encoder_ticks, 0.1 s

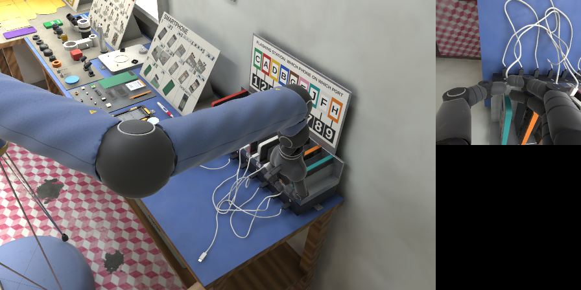R joints 104 71 -118 87 -64 9 17, 762 -669 116, 18 13 -97, -1 99 13, 1, tips 0 -15 159, 15 6 160, -15 12 161. Torso joints 703. Base. Camera 107 -1206 1001, 45 60 -66, 81 -59 1
3230,2859,710,3037,1325,2149,2239,1,0,-15,159,15,6,160,-15,12,161,703,0,0,2048

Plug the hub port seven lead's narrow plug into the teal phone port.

3226,2854,711,3032,1328,2151,2239,0,0,-6,154,15,-1,156,-15,4,157,703,0,0,2047
